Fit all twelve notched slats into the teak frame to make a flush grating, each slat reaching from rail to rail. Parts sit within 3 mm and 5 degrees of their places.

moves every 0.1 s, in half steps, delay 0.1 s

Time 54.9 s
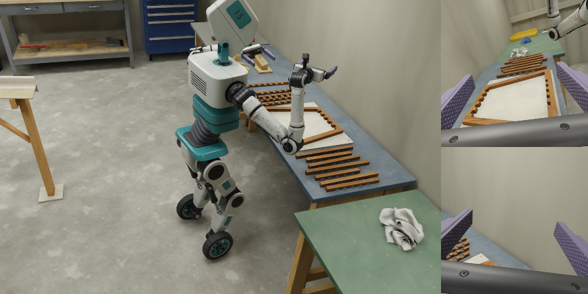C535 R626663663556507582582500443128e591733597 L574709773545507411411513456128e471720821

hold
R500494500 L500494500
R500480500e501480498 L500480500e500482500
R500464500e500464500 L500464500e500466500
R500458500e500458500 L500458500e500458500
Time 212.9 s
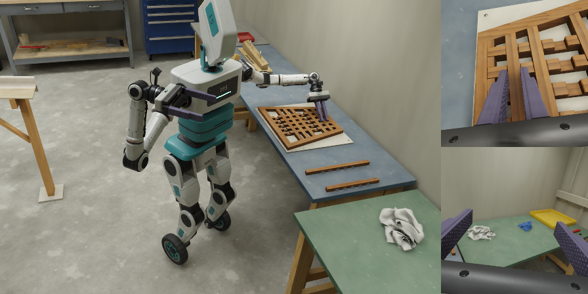C535 R497653532595507469469500405128e424723546 L662771710521565428404500472019e572731755

hold
hold
hold
hold
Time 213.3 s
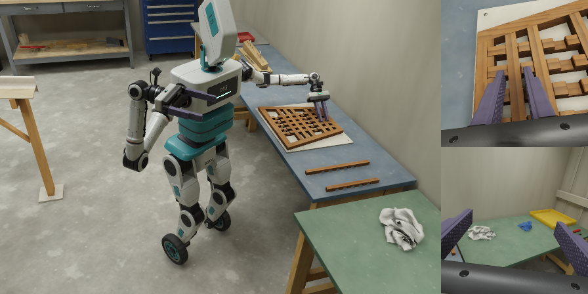C535 R497653532595507469469500405128e424723547 L662771710521566428404500472029e572730755

L500496500
L500482500
L502466494501498498500
L513460470504494501500
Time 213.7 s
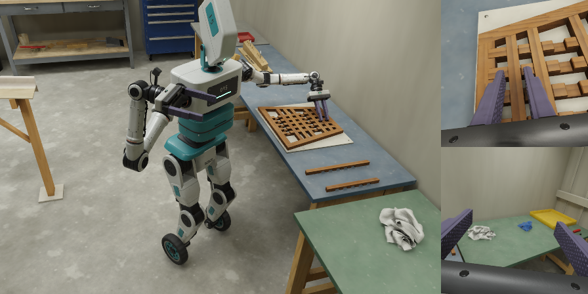C535 R497653532595507469469500405128e424723546 L662768710521566428404500472029e573730756

L525462444508488503505
L534472426510486503500
L539486416508484503500
L540490412504484501500
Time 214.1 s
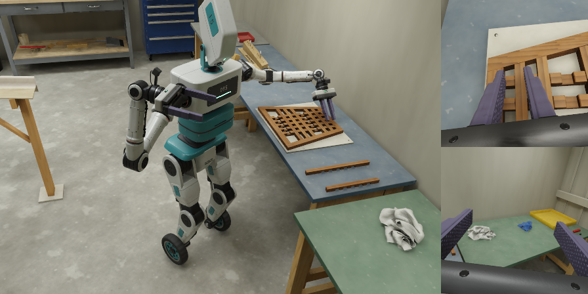C535 R497653532595507469469500405128e424723547 L668761697526571435407500463030e576726756

L538492411503482500500
L534494413502480501500
L530494412502480501500e541474473
L526494417502480501500e540482468
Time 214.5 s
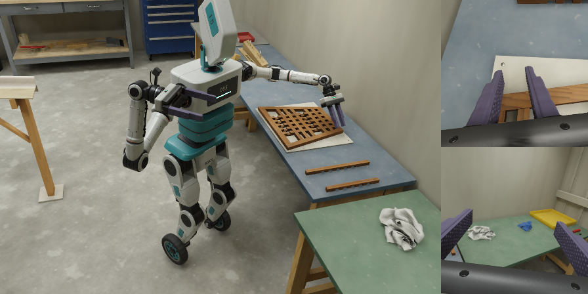C535 R497653532595507469469500405128e424723547 L676760677534573441413500450034e585719752

L522494421500480500500e536496462
L518494421500478500500e531516453
L516492417500474500500e531530440
L510492417500470500500
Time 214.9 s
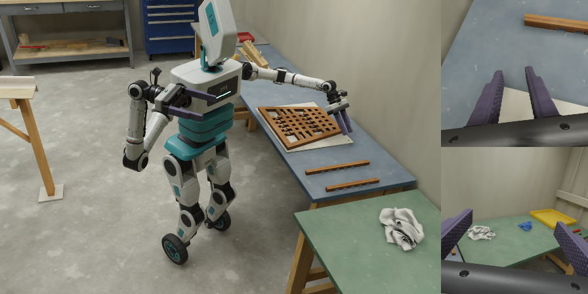C535 R497653532595507469469500405128e424723547 L680759659542574448423500437034e594718743

L505490418500470500500
L498488423500468500500
L492486428498466499500
L486486436500464497500
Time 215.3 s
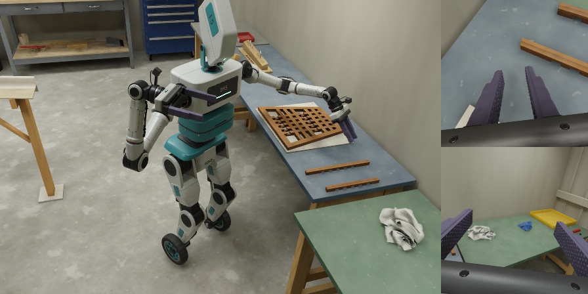C535 R497653532595507469469500405128e424723546 L681756641553575460440500420034e600725727

L481488443500464497500
L478488450498464499500
L474488455498466499500
L470488460498466496500e506498436
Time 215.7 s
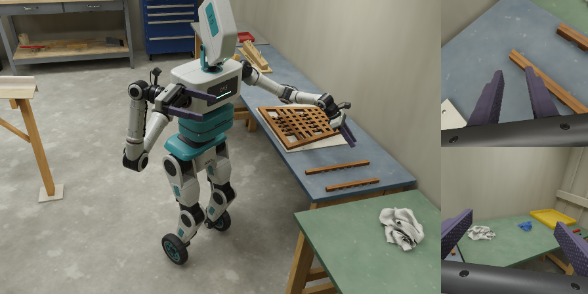C535 R497653532595507469469500405128e424723546 L676753629563574476464500407034e602730710

L467492464498466496500e508488443
L464494468500466497500e508486440
L460496470500466497500e511474440
L461498472501466496500e513464444
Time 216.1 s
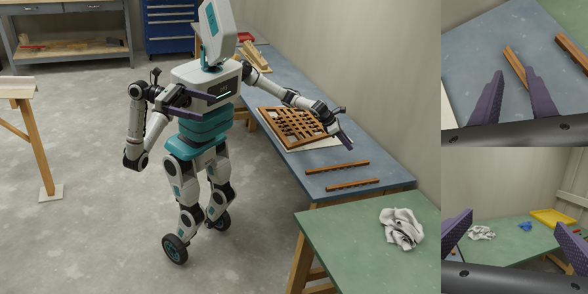C535 R497653532595507469469500405128e424723547 L669752620569572493489500401034e604729696

L462504474499466494500e508464440
L465512473499466494500e500470434
L468518473499468494500e493476430
L475522473502474494500e489480436
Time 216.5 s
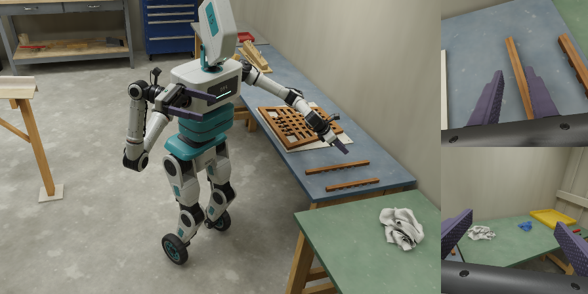C535 R497653532595507469469500405128e424723547 L660753614572568512516500401034e605721682

L484522478502480494500e486486449
L494514488
L500506497500498500500
hold
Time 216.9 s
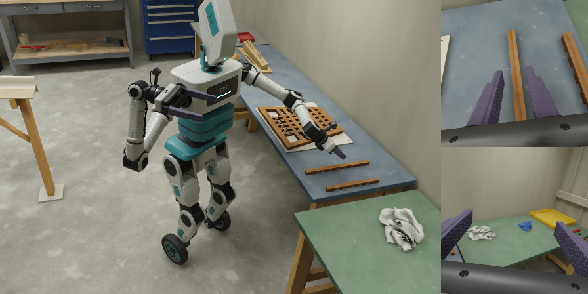C535 R497653531595507469469500405128e424723547 L658757611573565521528500404034e603718671

hold
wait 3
L501502498
hold
hold
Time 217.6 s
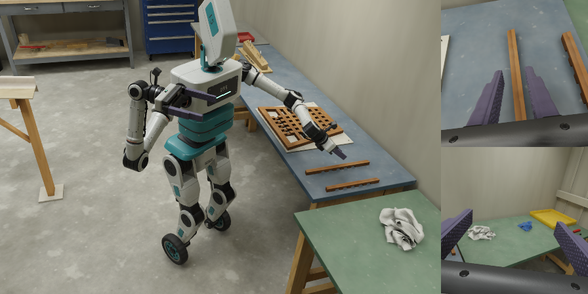C535 R497653532595507469469500405128e424723547 L658757610573565521528500404034e603718671

hold
L516520505e506492509
L530542510499500502500e510486513
L527550511e508490509
L515548507e503496502
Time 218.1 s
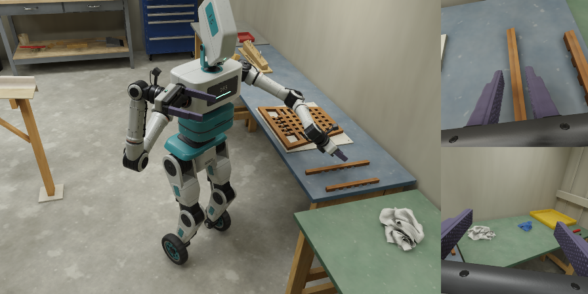C535 R497653532595507469469500405128e424723547 L661762612572566521528500404034e604717672

L508542503e502494501
L502532501e501494498
L500522500e500498497
L498514499e501494498
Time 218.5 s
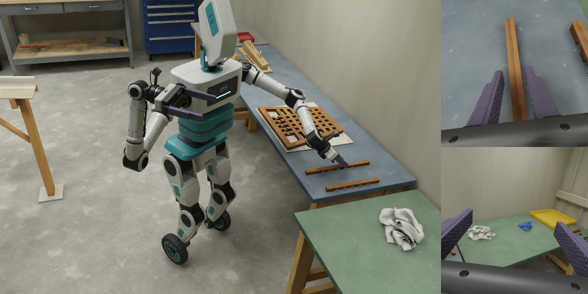C535 R497653532595507469469500405128e424723547 L664771613572566521528500404034e604716672

L500506500
hold
hold
L500500500500500500466
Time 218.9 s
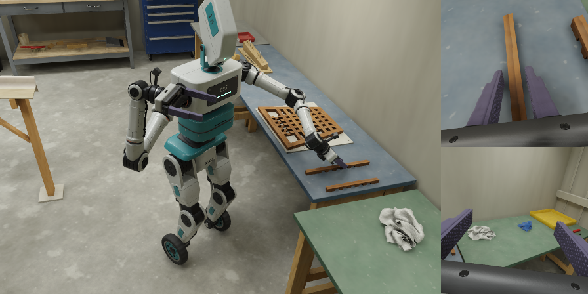C535 R497653532595507469469500405128e424723547 L663773613572566521528500404034e604715672

hold
hold
hold
hold
hold
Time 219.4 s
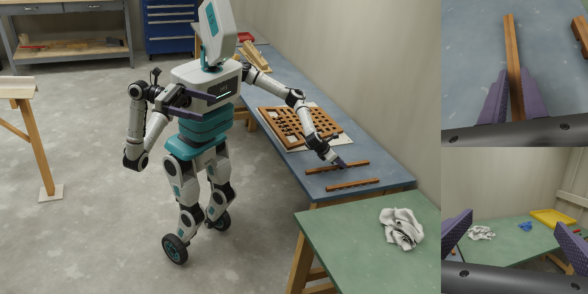C535 R497653532595507469469500405128e424723547 L664773613572566521528500404019e604715672

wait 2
L500482500e506484499
L498464499e511466506
L495454494500508500500e516458512
L488454486500518500500e519456522
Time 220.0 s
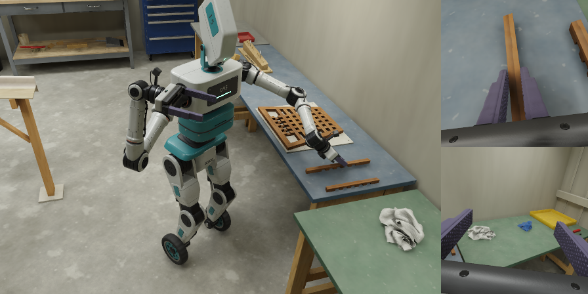C535 R497653532595507469469500405128e424723547 L663769612572566521528500404019e605711672

L480460477499528502500
L472468468500534503500
L466472466500534503500
L462474464500534500500
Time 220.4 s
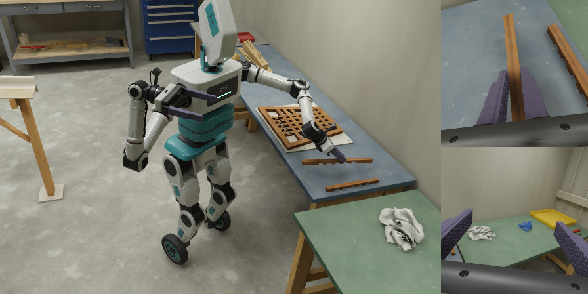C535 R497653532595507469469500405128e424723546 L659760607575566506508500400019e609704678

L462474464500534500500
L462476464500536500500
L463478466500536500500
L462478468502534501500
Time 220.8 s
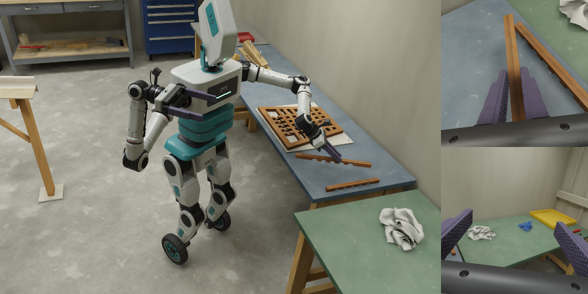C535 R497653532595507469469500405128e424723546 L650755599573567485480500402019e611701683

L462478468500534503500
L462480468499536502500
L460484470500536500500
L461484472500536500500e503488520
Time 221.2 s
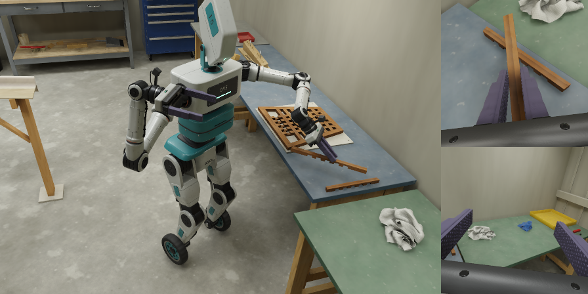C535 R497653532595507469469500405128e424723546 L642750592566567466454500411019e612699688

L462484474500536500500e503486522
L463486476500534500500e503490522
L463488476499534502500e503492522
L463486476499536502500e501500521
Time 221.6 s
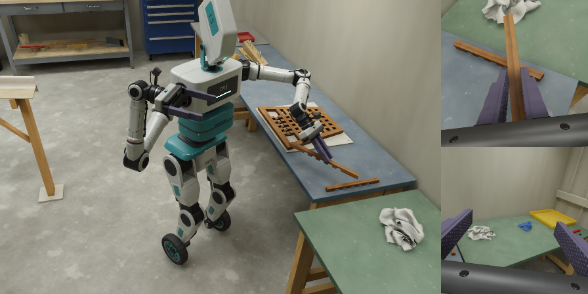C535 R497653532595507469469500405128e425723547 L633747586555567450432501427019e613697693

L463488479500536500500
L463490479500536500500
L462492481500536500500
L465492483500534500500
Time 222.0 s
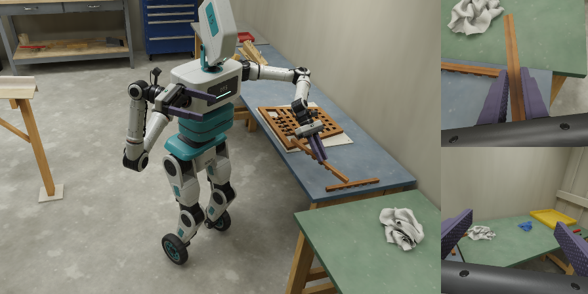C535 R497653532595507469469500405128e424723547 L625744581538567437414500448019e613696698

L464492485500534500500
L464492485498536499500
L464494488497536500500
L466494489499536502500
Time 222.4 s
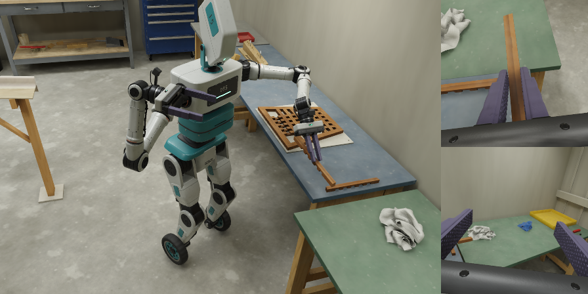C535 R497653532595507469469500405128e424723547 L616742577520567428404500474019e613695700

L466496489500536500500e501490496
L464498488498534499500e500490493
L469498488498528499500e500502490
L476498492500520500500e500504490
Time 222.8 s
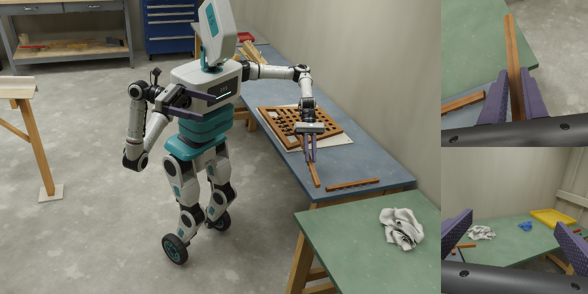C535 R497653532595507469469501405128e424723546 L609742575500566425400500500019e613694700

L488500496500512500500
hold
hold
hold
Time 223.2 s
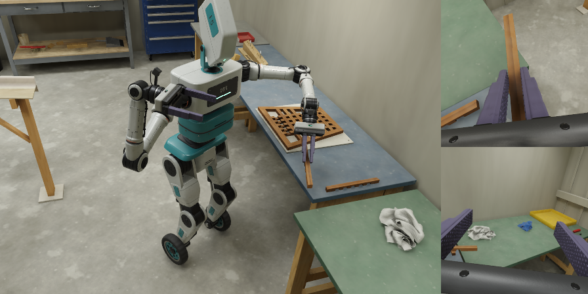C535 R497653532595507469469500405128e424723546 L606741573492566425401500511019e613695699

B500500505
B500500512
B500500520
R502500501 B500500529
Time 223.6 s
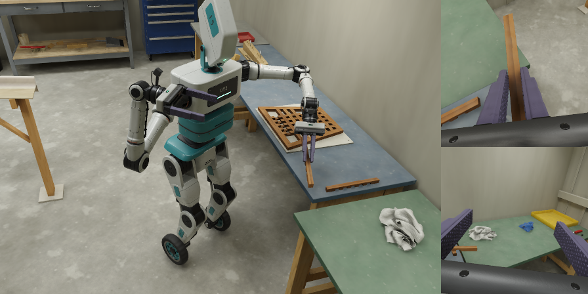C535 R499653532595507471470500404128e426723545 L607741575494566425400500509019e612695701

B500500537
R502500501 B500500544
L500500503 B500500551
R502500501 B500500557
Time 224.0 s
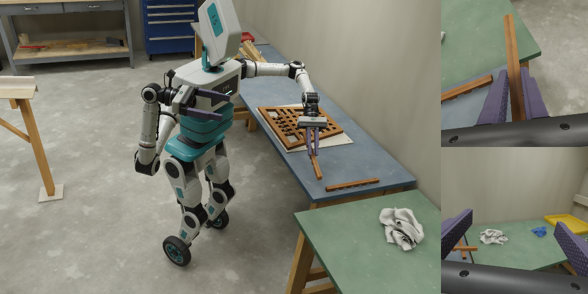C535 R514653534598507481481500402128e440723540 L616741590502566425400500498019e608695715

B500500562
B500500567
R500500500 B500500572
B500500575
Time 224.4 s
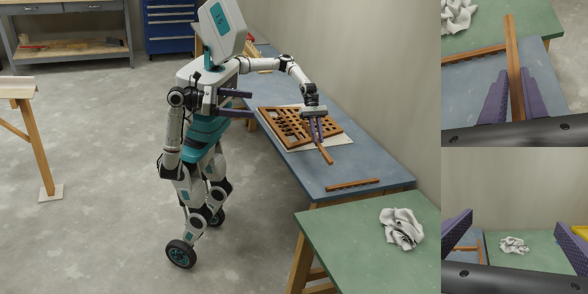C535 R539653542600507500500500400128e464723533 L628741616516566426402500479019e595695738

L500498503 B500500578
R500500500 B500500579
B500500580
B500500579
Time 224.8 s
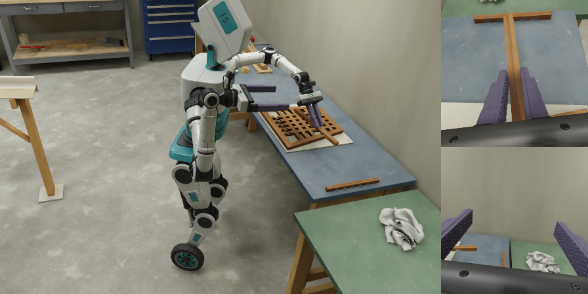C535 R567653559597507524524500403128e496723532 L635741653533566432410500456019e574695763

B500500578
B500500576
B500500574
B500500570
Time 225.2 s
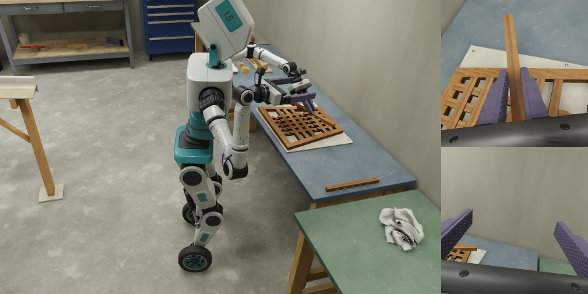C535 R590653582588507547547500412128e528723539 L634741690549566443424500435019e548695782

L501500498 B500500565
B500500560
B500500554
B500500547
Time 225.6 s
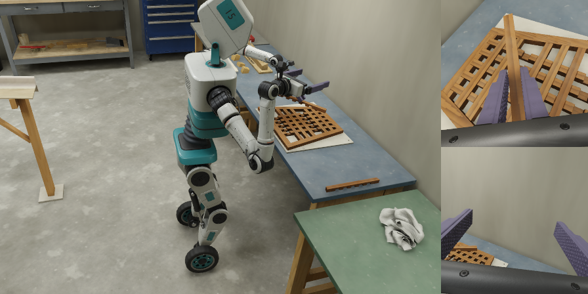C535 R604653605576507564564500424128e553723550 L625741719560566454439500421019e522695792

B500500540
R500500497 L500500497 B500500533
B500500525
B500500517
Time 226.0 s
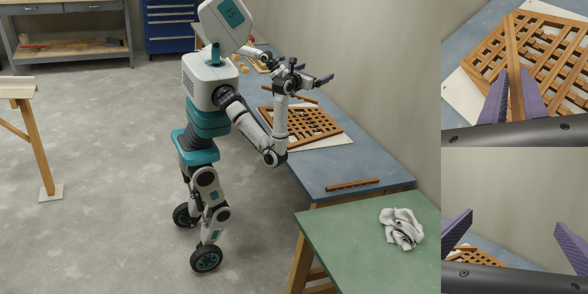C535 R611653621567507574574500432128e567723560 L617741737565566462450500414019e505695796

R498500496 L501500498 B500500508
B495500502
B482500500
B469500500
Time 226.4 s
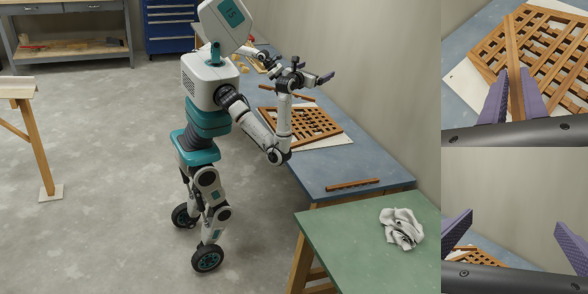C535 R612654625565507576576500435128e570723563 L614742741566566464452500412019e501695796

B466500500
B474500500
B488500498
B495500488
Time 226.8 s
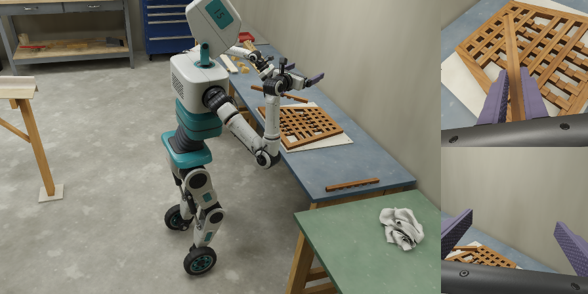C535 R598653619565507576576500435128e558723557 L601741735567565464452501412019e489695791

B492500471
L499498494 B486501457
R493496492 L498494493 B484501455
B488500465
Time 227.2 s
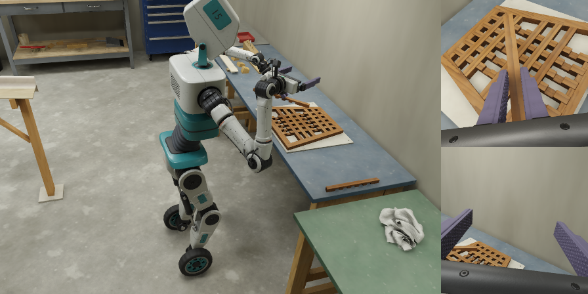C535 R592653608571507570570500429128e546723549 L604741723563566459445500416019e496695787

B494500482
R505502506 L502502504
hold
L499500502
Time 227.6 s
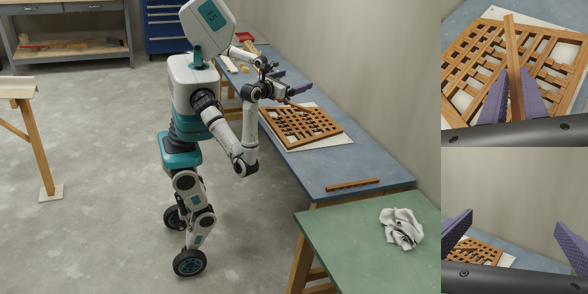C535 R585653598575507565565500424128e535723543 L605741713560566455440500420019e501694784

hold
hold
hold
L498512483500510500500
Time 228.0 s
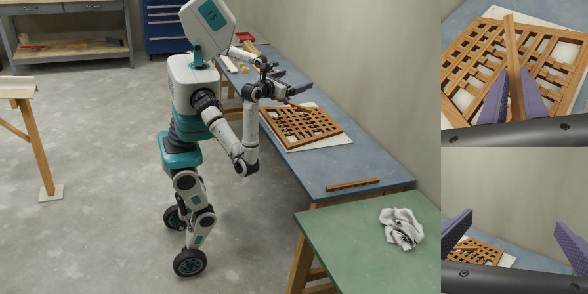C535 R585653599575507565566500425128e535723543 L605741713560566455440500420019e501695784

L496528466500520500500
L494540455502526501500
L493544447502532501500
L490542447502534501500
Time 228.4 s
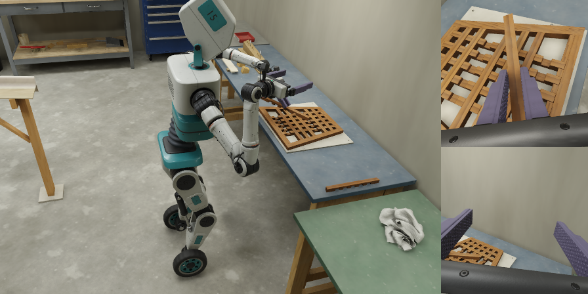C535 R585653599575507565566500424128e535723543 L604748705552567446428500431019e504698782

L491540456500534500500
L494534465500534500500
L493530472502534501500
L493522480503534500500
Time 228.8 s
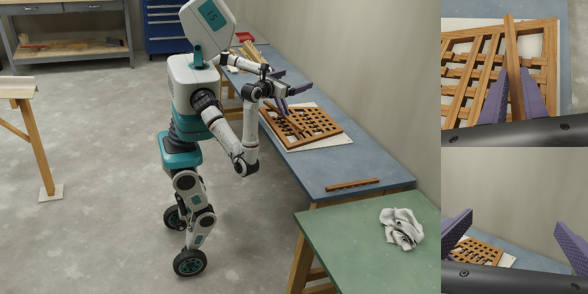C535 R585653599575507565566500424128e535723543 L602756696535567434412500453019e511706775

L494516485501532498500
L494518491500522500500
L498522496500510500500
L500516500
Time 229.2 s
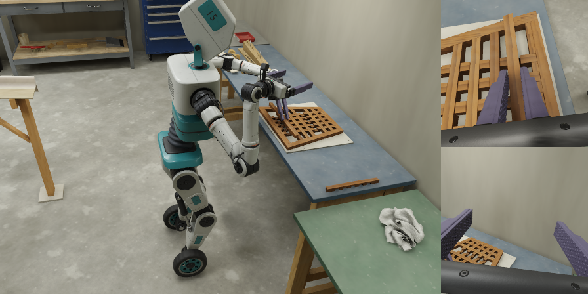C535 R585653599575507565566500424128e535723543 L601761693521567429404500471019e517710769

hold
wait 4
L500498500
hold
L500498500500502500500
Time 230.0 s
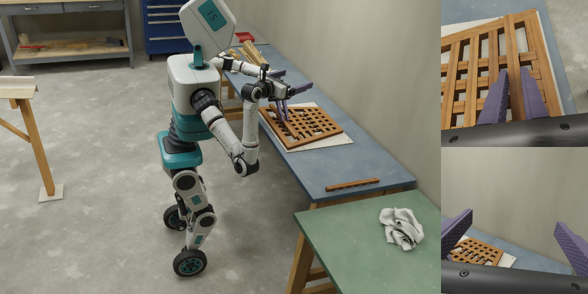C535 R585653599575507565566500424128e535723543 L601762693521567429404500472019e517711768

hold
hold
L500508500503500500500
L500516500
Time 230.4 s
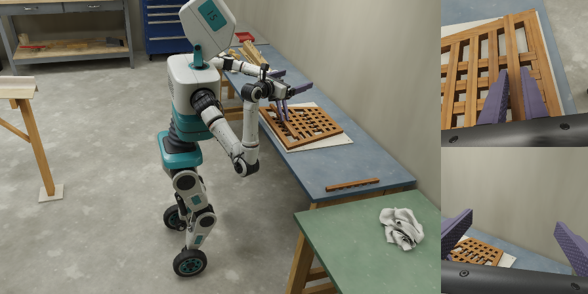C535 R585653599575507565566500424128e535723543 L601762693520567429404500472019e517711768

L498516499
L500514500
L501510496
L502506491
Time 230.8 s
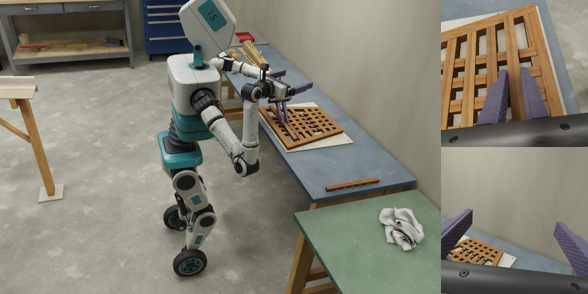C535 R585653599575507565566500424128e535723543 L601766693520568430404500472019e517712767

L502506494498498499500
L500508497496498499500
L500508500
L502506501498500499500
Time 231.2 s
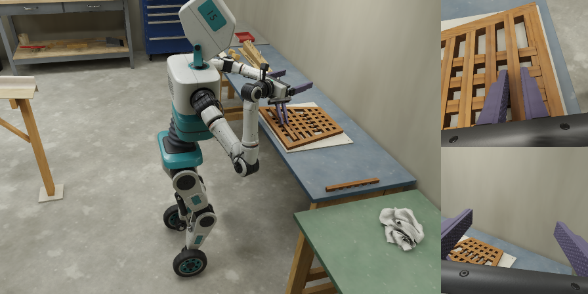C535 R585653599575507565566500425128e535723544 L601767692521567429404500472019e517714767

hold
hold
L500500500
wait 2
L500506500499500502500
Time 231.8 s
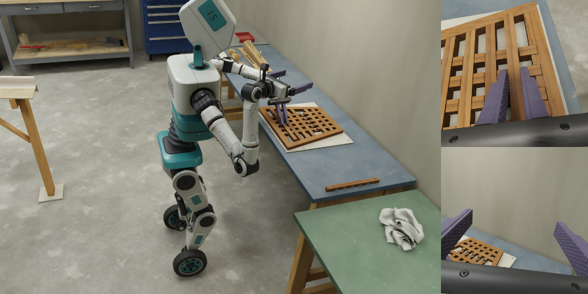C535 R585653599575507565566500424128e535723543 L601768692521566428404501472019e517715767

L498512499
L498512499
L500510500
L500506500
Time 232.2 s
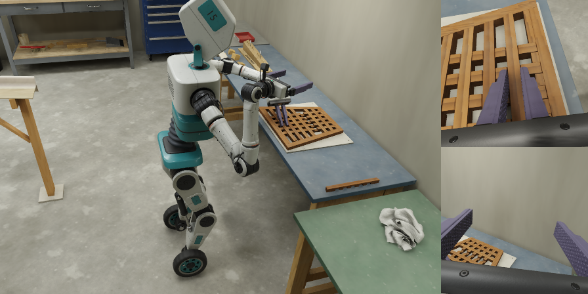C535 R585653599575507565566500424128e535723543 L601770692521566428404500472019e517716766

L500504500500500500510
hold
hold
hold
hold
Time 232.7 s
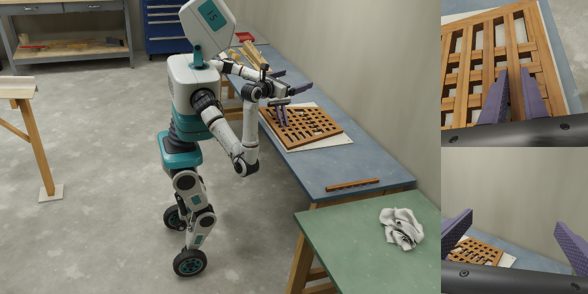C535 R585653599575507565566500424128e535723543 L601771692521566428404500472024e517716766

hold
R503504500499500502460 L500496500
R519524495495506506460 L500484500
R539548489490512513460 L497468500
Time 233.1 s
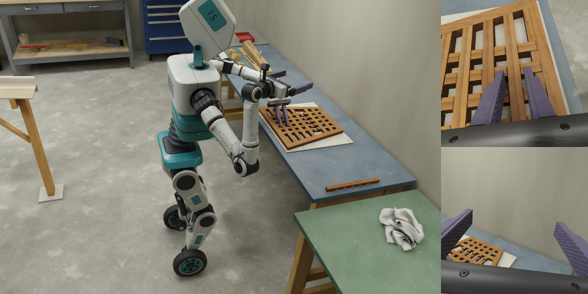C535 R586654599576508565565500424128e535723543 L601770692521566428404500472029e517716766

R553570487485514519500 L482452504496500499500
R562582485483518522460 L464442505491500498500
R565586484485520523460 L452436506490500497500
R565586481485518523460 L448434505488500496500
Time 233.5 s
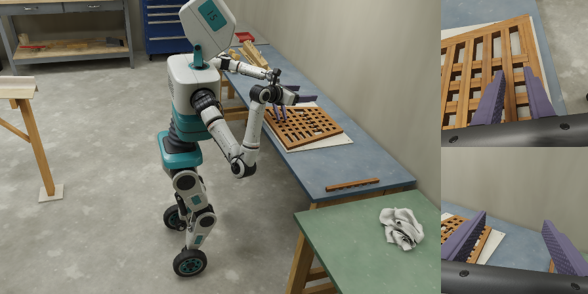C535 R599670596580526553555500417088e532724542 L595759693522563425404500472029e513713772

R565586481486516522460 L455446503490502497500e463484535
R565584481490516520469 L466462502493502500500
R566582483491514518500 L482480501
R566582483492512517500
